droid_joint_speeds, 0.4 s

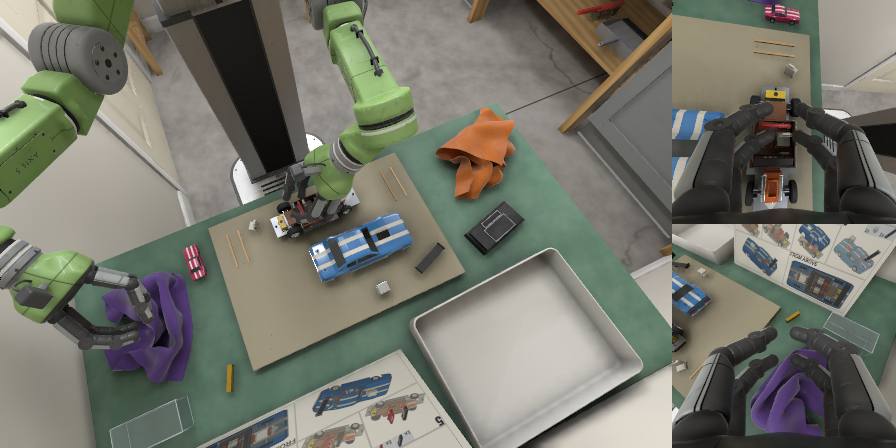R joints 35 -28 90 45 77 -105 59, 555 -313 150, 61 43 -67, 57 -82 0, 13, tips 18 -14 147, 18 14 146, -18 14 146, -18 -15 146. L joints -9 -26 80 50 81 -124 63, 441 -16 74, -9 -60 -80, -99 -1 12, 23, tips 18 20 147, 18 -20 147, -18 -19 146, -18 19 147. Torso joints 737. Base. Camera 709 -37 643, -33 11 -94, 40 91 -3

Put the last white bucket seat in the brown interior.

[0.00, 0.00, 0.00, 0.00, 0.00, 0.00, 0.00, 0.90, 0.000, 0.000, 0.000, 0.000, 0.000, 0.000, 0.000, 0.000, 0.000, 0.000, 0.000, 0.000, -0.11, 0.03, 0.25, 0.00, 0.09, -0.35, -0.05, 0.79, 0.000, 0.005, 0.000, 0.000, -0.007, 0.000, 0.000, -0.006, 0.001, 0.000, 0.005, 0.000, 0.000, 0.000, 0.000, 0.000]
